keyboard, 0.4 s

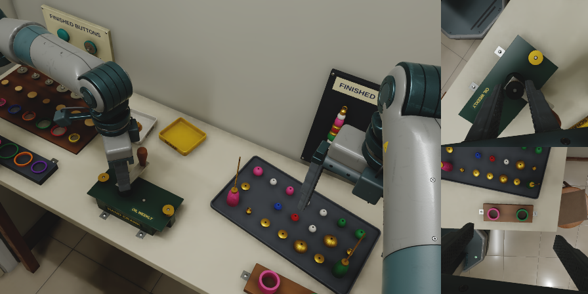R 230 529 312, 0 100 0, 83 0 -55, 128. L -163 725 524, 0 100 0, -33 0 95, 35. Camera 822, 5 76 65, 100 -7 0

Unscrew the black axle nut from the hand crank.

L> w1 q35 x35
